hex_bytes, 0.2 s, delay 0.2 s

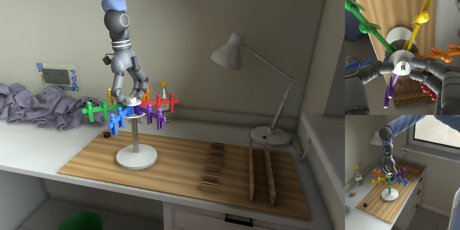R -146 305 805, 10 100 1, 47 -5 88, 32, tips 0 -28 159, 15 26 160, -15 26 160. Base. Camera 558, -1 41 91, 100 1 0

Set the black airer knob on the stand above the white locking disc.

7E9805703800800800C90800800800800800800800800800800800800
